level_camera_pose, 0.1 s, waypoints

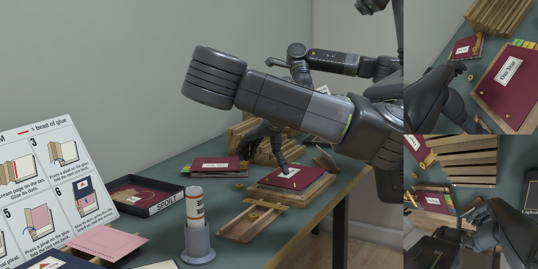R 312 315 1443, 16 12 -98, -14 99 10, 26, tips 16 26 125, 21 67 126, 4 67 125, -12 68 121, -27 69 110. L 142 406 1147, 0 100 0, 49 0 -87, 96, tips 15 27 115, 21 -120 115, 4 -121 116, -12 -121 113, -28 -117 92. Base. Camera 495, -2 26 96, 100 6 0
R578579611516512402486599510026t500500500i500500500m500500500r500500500l500500500 L536601537500600500549500413096t500500500i500500500m500500500r500500500l500500500 B500500500

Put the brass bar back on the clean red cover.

R579578610515512402486598510026t500500499 L537601536500600500551500414096t499500500m500501500 B443500500
